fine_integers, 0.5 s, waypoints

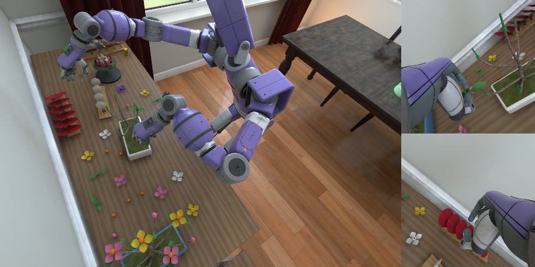R 712 -234 294, 5 1 -100, 97 26 5, 9, tips 17 30 106, 17 65 108, 6 43 74, -10 40 66. L 536 99 210, 5 -1 -100, -100 5 -5, 1, tips 17 -34 106, 18 -58 108, 6 -43 71, -10 -40 63. Base. Camera 594 555 923, -32 -46 -83, -90 43 11
71162,-23412,29395,18939,24643,628,928,1739,2953,10636,1749,6454,10800,582,4308,7368,-1010,4021,6566,53579,9920,20963,-21440,22566,-637,140,1731,-3405,10579,1836,-5770,10777,638,-4319,7090,-1009,-4027,6287,0,0,0

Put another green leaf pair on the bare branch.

71150,-23411,29403,18939,24651,636,915,1737,2963,10634,1732,6441,10788,570,4319,7390,-1012,4008,6493,60471,5034,25333,-25162,18105,-517,12,1732,-3463,10537,1821,-5665,10701,634,-4331,7116,-1009,-4075,6228,1,4,0
